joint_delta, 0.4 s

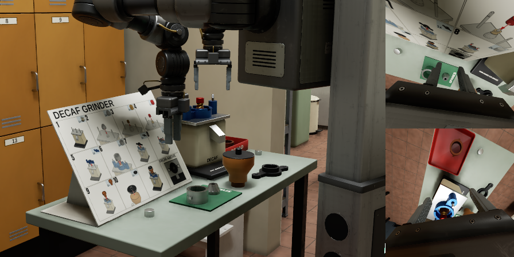R joints 105 14 -114 88 -70 15 22, 565 -133 254, 0 0 -100, -63 -78 0, 92. L joints 92 22 -113 122 -70 -10 -146, 404 156 151, 0 0 -100, 42 -91 0, 39. Torso joints 793. Base. Camera -814 1095 510, 75 -62 -21, -64 -77 0

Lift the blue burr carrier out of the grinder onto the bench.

R491415516529515486977500 L500499500499500500500500 B500500500
